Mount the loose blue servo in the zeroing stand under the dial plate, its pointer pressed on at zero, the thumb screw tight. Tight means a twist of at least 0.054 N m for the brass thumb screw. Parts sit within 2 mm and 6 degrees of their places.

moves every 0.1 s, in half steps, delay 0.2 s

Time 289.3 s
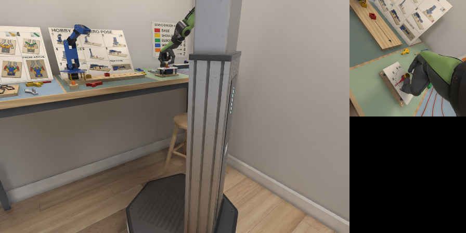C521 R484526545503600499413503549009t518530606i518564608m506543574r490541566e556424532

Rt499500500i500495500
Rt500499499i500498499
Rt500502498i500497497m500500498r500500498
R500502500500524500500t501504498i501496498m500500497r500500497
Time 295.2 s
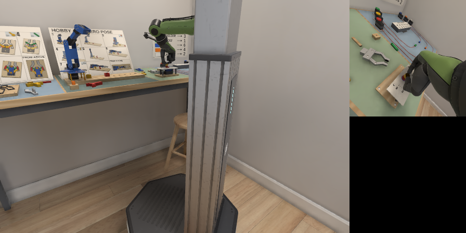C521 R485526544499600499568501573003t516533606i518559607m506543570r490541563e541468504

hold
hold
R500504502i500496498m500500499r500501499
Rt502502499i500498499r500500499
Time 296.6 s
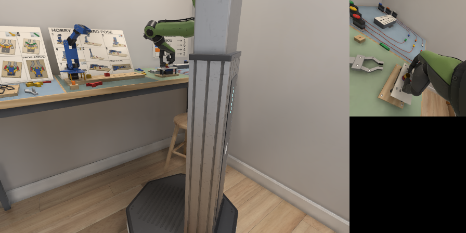C521 R485526544499600502582500557009t517530606i518564608m506543572r490540564e534472504

Rr500500501
hold
R500498502498484500500
R500498504494452499500
R502498504492428501500
R502498502494420501500
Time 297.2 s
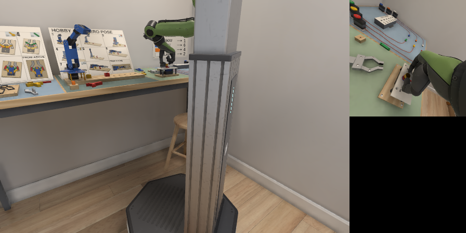C521 R485526544499600501580500560009t517530606i518564608m506543574r490540566e535471504

R500498498498436502500
R498500498498466502500
hold
R498500500500500500500
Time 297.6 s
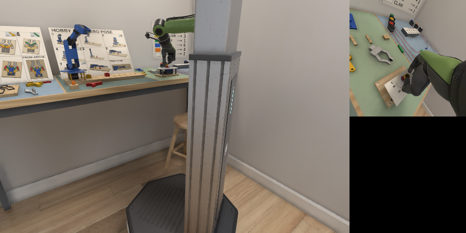C521 R486526544500600497541503591009t517530606i518565608m506543574r490540566e547464506

R500500500
Rt500505500i501495500
hold
Ri500495500
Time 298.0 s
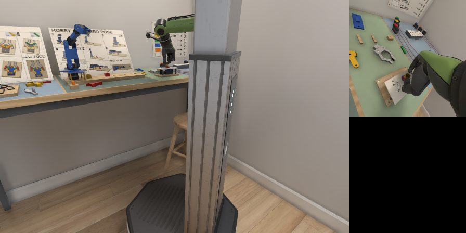C521 R485526544500600497537503593009t517530606i518565608m506543574r490540566e548463506

Rt500498500i500495500
Ri500499500
Rt501502498i501497498m500500499r500500499
Rm500500498r500500498
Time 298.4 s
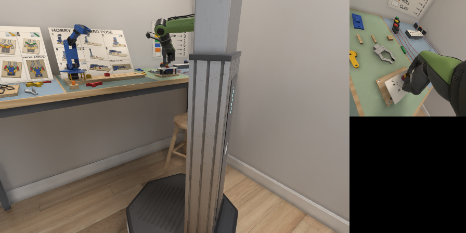C521 R485526544499600497538503593004t517533607i518559608m506543574r490540566e548463506

Rt500504498i500496498m500500497r500500497
R500500500500518500500
R500502500502548500500i501495498m500500498
R500502498504572500500t500504499m500500498r500501499
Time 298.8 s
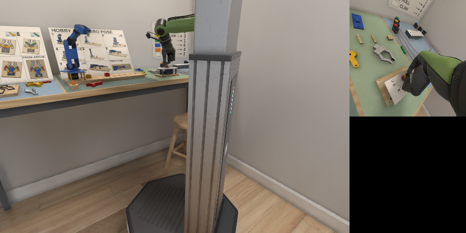C521 R485526544499600497538503593003t518533606i518559608m506543572r490540564e548463506

R500502496506580497500t501504498i501494497m500501498r500501498
R500504498506564497500
R500504500504534500500t503505498m500500498r500500498
hold
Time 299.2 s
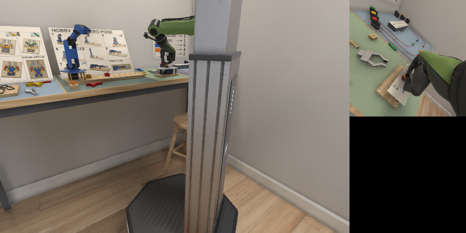C521 R485526544499600500573501569003t516533606i519559607m506544570r490541562e538470504

R502504502500502500500t504506497i501492497m500500498
hold
Rt502503498i501496498
Rt499500500i500499500m500500501
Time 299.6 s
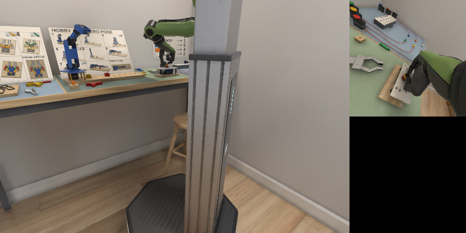C521 R485526544499600502582500557003t515533606i518559607m506544567r490541560e534472504

Rt500498500i500501500
Rt500496501i500503500
Ri499504500
R500500500t500498500
Rt501500499i500502500m500500502r500500502
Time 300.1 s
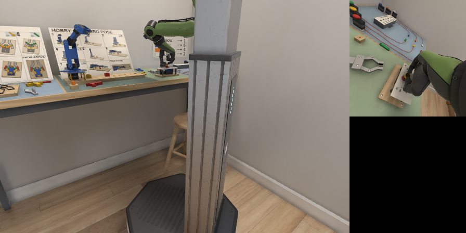C521 R485526544499600502582499557007t515531606i518561607m506544568r490541560e534472504

Rt502500500m500500504r500499504
Rm500500505r500499504
Rr500500503
Rt501500500m500500502r500500502
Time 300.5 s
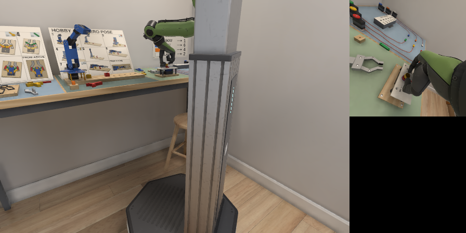C521 R485526544499600502582499557009t516530606i518564607m506544571r490540563e534472504

Rm500500501
Rm500500501r500500501
R500494500502500502500t500492500i499509500
R502482502504496503500t498484504i497517503
R504466500509492507500t498486503
R504450498513490510500t498491502
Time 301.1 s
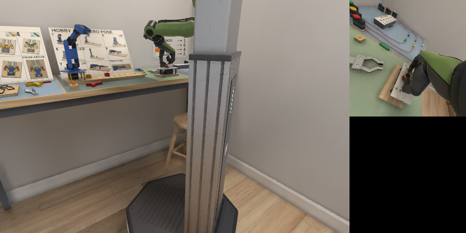C521 R485526544499600502582500557012t517528607i518566607m506544574r490540566e534472504

R505438489516486512500
R507428479516484516500t500499500
R508426467516484518500
R509428457512484519500
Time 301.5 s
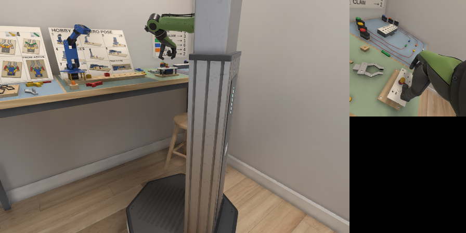C521 R485516543492599511578499563034t515513610i515580610m506544574r490540566e541467506

R508438455508486515500
R505450461503488512500
R503470473501492508500
R501486488500496504500
